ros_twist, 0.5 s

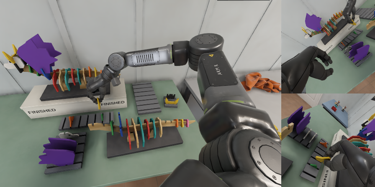R 519 -185 967, 3 5 -100, 50 86 6, 0, tips 15 39 124, 24 55 126, 7 55 125, -10 41 57, -21 41 52. L 447 202 1104, 5 -4 -100, -76 64 -6, 12, tips 15 -33 124, 24 -60 126, 6 -60 125, -10 -40 66, -22 -39 59. Base. Head -40 41. Camera 70 -54 1408, 55 -48 -68, -65 -76 2

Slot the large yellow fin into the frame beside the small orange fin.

right_twist: {linear: {x: -0.163, y: -0.162, z: 0.045}, angular: {x: 0.00, y: 0.00, z: 0.01}}
right_gripper: {position: 0.000}
right_thumb: {thumb_x: 0.000, thumb_y: 0.000, thumb_z: 0.000}
right_index: {index_x: 0.000, index_y: 0.000, index_z: 0.000}
right_middle: {middle_x: 0.000, middle_y: 0.000, middle_z: 0.000}
right_ring: {ring_x: 0.000, ring_y: 0.000, ring_z: 0.000}
right_little: {little_x: 0.000, little_y: 0.000, little_z: 0.000}
left_twist: {linear: {x: 0.000, y: -0.002, z: 0.000}, angular: {x: 0.00, y: 0.00, z: 0.00}}
left_gripper: {position: 0.012}
left_thumb: {thumb_x: 0.000, thumb_y: 0.000, thumb_z: 0.000}
left_index: {index_x: 0.000, index_y: 0.000, index_z: 0.000}
left_middle: {middle_x: 0.000, middle_y: 0.000, middle_z: 0.000}
left_ring: {ring_x: 0.000, ring_y: 0.000, ring_z: 0.000}
left_little: {little_x: 0.000, little_y: 0.000, little_z: 0.000}
cmd_vel: {linear: {x: 0.000, y: 0.000}, angular: {z: 0.000}}
head: {pan: 0.00, tilt: 0.00}
